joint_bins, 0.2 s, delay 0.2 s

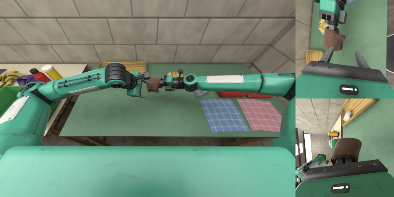R joints 87 49 -111 115 155 0 173, 565 -43 213, 34 88 -35, 18 -42 -89, 4. L joints 67 36 -70 131 57 -76 166, 480 13 252, 37 -49 -79, -88 10 -47, 72. Torso joints 681. Base. Head 0 54. Camera 128 0 661, 58 0 -81, 0 -100 0

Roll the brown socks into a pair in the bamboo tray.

127 128 129 127 112 127 112 0 132 127 129 119 141 125 116 199 128 128 128 128 128 128
